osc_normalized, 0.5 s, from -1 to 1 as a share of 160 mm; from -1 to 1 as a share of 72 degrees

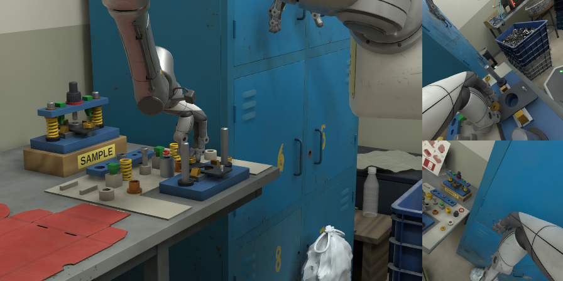R 288 -455 312, -11 12 -99, 94 -31 -14, 104, tips 9 -10 133, 25 112 135, 7 113 135, -11 113 131. L 473 -113 54, 4 -2 -100, 34 94 -1, 17, tips 15 -32 134, 25 -66 135, 7 -65 135, -11 -47 61. Camera 89 1317 466, 22 -94 -25, -97 -23 -1

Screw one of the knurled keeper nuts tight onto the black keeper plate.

[0.002, 0.000, -0.001, 0.000, 0.000, 0.000, -1.00, 0.000, 0.000, 0.000, 0.000, 0.000, 0.000, 0.000, 0.000, 0.000, 0.000, 0.000, 0.000, -0.004, 0.001, 0.003, -0.004, -0.001, -0.805, 0.95, -0.001, -0.008, 0.000, 0.000, 0.000, 0.000, 0.000, 0.000, 0.000, 0.000, 0.000, 0.000]
